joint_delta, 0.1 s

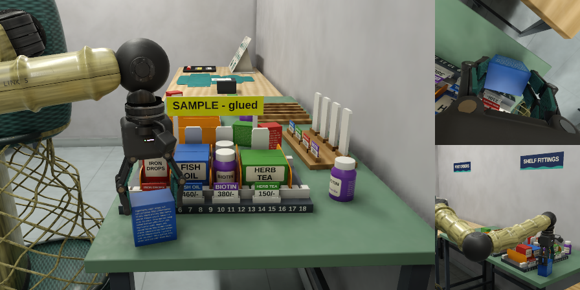R joints 106 120 81 111 -97 -97 -95, 318 -813 80, 0 -1 -100, -100 6 0, 75. Torso joints 606. Base. Camera 222 -1395 384, 33 88 -33, 93 -36 -1

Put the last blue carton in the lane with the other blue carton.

R500500500499500500499496
